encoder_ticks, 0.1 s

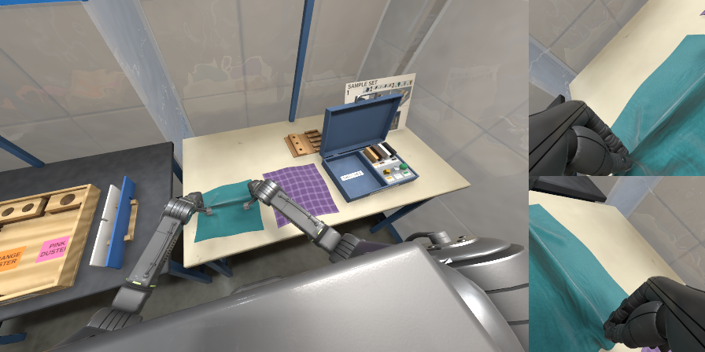R joints 10 13 -35 94 1 -61 27, 486 -67 869, 1 0 -100, 98 21 1, 0, tips 12 38 104, 18 43 106, 4 38 104, -8 34 50, -18 33 46. L joints 8 21 -29 96 6 -59 28, 493 154 867, 0 0 -100, -100 9 0, 0, tips 11 -31 106, 14 -42 105, 6 -41 106, -8 -34 51, -18 -33 46. Torso joints 882. Base. Head -15 55. Camera 123 -18 1542, 55 -14 -82, -25 -97 0
2165,2194,1650,3117,2055,1357,2352,0,12,38,104,18,43,106,4,38,104,-8,34,50,-18,33,46,2137,2287,1721,3142,2113,1376,2364,0,11,-31,106,14,-42,105,6,-41,106,-8,-34,51,-18,-33,46,882,0,0,2048,1882,2673

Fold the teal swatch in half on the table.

2167,2194,1650,3122,2057,1350,2350,0,13,43,102,20,39,105,5,39,104,-8,34,49,-18,34,44,2138,2289,1722,3150,2116,1368,2363,0,14,-55,96,16,-31,101,4,-31,100,-8,-34,49,-18,-33,44,882,0,0,2048,1883,2673
